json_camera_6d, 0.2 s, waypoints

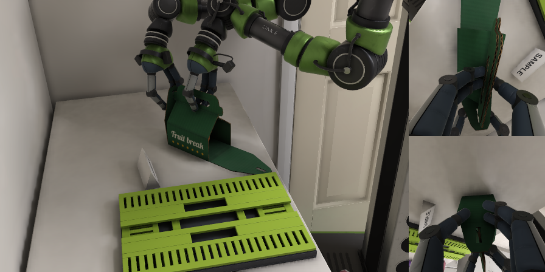R -93 -91 1289, 24 91 35, 63 -42 66, 21, tips 0 -20 145, 12 18 147, -12 18 147. L -10 -80 1235, -6 91 42, -62 29 -73, 0, tips 0 21 143, 12 6 143, -12 5 144. Base. Camera 686, -4 -85 -52
{"right": {"position": [-0.093, -0.091, 1.289], "rotation": [-0.744, -0.065, 0.665, 0.625, -0.419, 0.658], "gripper": 0.021, "thumb": [0.000, -0.020, 0.145], "index": [0.012, 0.018, 0.147], "middle": [-0.012, 0.018, 0.147]}, "left": {"position": [-0.010, -0.080, 1.235], "rotation": [0.782, 0.305, -0.544, -0.621, 0.294, -0.727], "gripper": 0.000, "thumb": [0.000, 0.021, 0.143], "index": [0.012, 0.006, 0.143], "middle": [-0.012, 0.005, 0.144]}, "base": [0.000, 0.000, 0.000]}

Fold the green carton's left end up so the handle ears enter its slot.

{"right": {"position": [-0.094, -0.091, 1.289], "rotation": [-0.743, -0.064, 0.666, 0.625, -0.420, 0.658], "gripper": 0.021, "thumb": [0.000, -0.019, 0.145], "index": [0.012, 0.018, 0.147], "middle": [-0.012, 0.017, 0.147]}, "left": {"position": [-0.011, -0.079, 1.236], "rotation": [0.782, 0.304, -0.544, -0.623, 0.369, -0.690], "gripper": 0.000, "thumb": [0.000, 0.000, 0.135], "index": [0.012, 0.020, 0.134], "middle": [-0.012, 0.019, 0.136]}, "base": [0.000, 0.000, 0.000]}
